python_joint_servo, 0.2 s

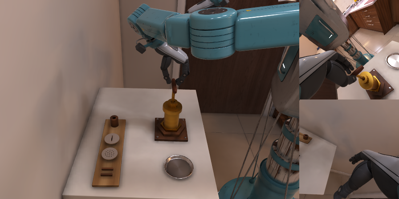R joints 76 27 -75 115 41 -97 79, 468 -67 290, 0 0 -100, 100 0 0, 96, tips 15 -13 123, 21 106 124, 4 106 125. L joints 85 32 -93 68 119 -98 -120, 446 201 221, 0 -1 -100, 91 41 0, 15, tips 16 -31 124, 23 -62 125, 7 -59 125. Torso joints 407. Base. Camera 208 888 657, 35 -74 -58, -90 -44 1
right.servo_j([1.328, 0.468, -1.311, 2.013, 0.724, -1.697, 1.372])
right.gripper.move(0.096)
right.move_thumb(0.015, -0.013, 0.123)
right.move_index(0.021, 0.106, 0.124)
right.move_middle(0.004, 0.106, 0.125)
left.servo_j([1.485, 0.555, -1.629, 1.189, 2.075, -1.712, -2.088])
left.gripper.move(0.015)
left.move_thumb(0.016, -0.031, 0.124)
left.move_index(0.023, -0.062, 0.125)
left.move_middle(0.007, -0.059, 0.125)
torso.move(0.407)
base.move(0.000, 0.000, 0.000)

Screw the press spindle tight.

right.servo_j([1.326, 0.468, -1.313, 2.013, 0.722, -1.696, 1.373])
right.move_thumb(0.015, -0.012, 0.123)
left.servo_j([1.484, 0.725, -1.618, 1.365, 2.147, -1.441, -1.695])
left.gripper.move(0.028)
left.move_thumb(0.016, -0.025, 0.124)
left.move_index(0.023, -0.068, 0.126)
left.move_middle(0.007, -0.069, 0.126)
